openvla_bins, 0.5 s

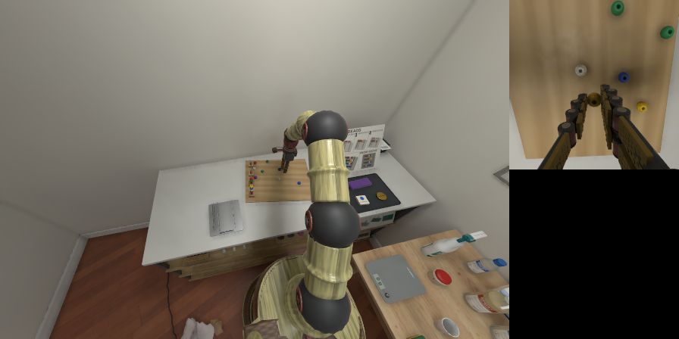R 191 -5 1075, 0 62 78, -3 -78 62, 20. Base. Head -11 51. Camera 1746, 0 -63 -78

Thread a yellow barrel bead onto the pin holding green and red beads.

49 123 78 128 128 128 30 128 128 128 128 128
